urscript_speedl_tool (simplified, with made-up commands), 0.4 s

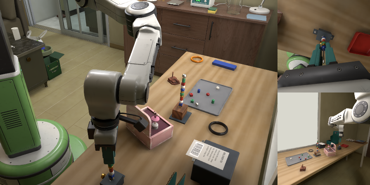R -78 515 449, 0 100 0, -1 0 -100, 15. Base. Camera 1413, 0 56 83, 100 0 0

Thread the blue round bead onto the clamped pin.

speedl(in_tool([0.001, 0.001, 0.002, 0.00, 0.00, 0.00]), a=5)
rq_move(174)
set_base([0.000, 0.000, 0.000])
